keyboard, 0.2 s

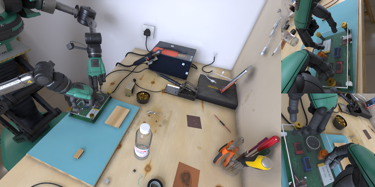R -194 497 492, 0 100 -1, 89 0 45, 47, tips 15 17 124, 24 79 125, 6 78 125, -10 41 65, -22 40 58. L -183 495 625, 1 100 0, -21 0 98, 20, tips 15 -29 124, 24 -65 126, 6 -64 125, -10 -40 66, -22 -39 59. Base. Camera 558, 5 64 77, 100 -7 0

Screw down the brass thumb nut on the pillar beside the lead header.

R> z2 L> a1 f1 q20 x1
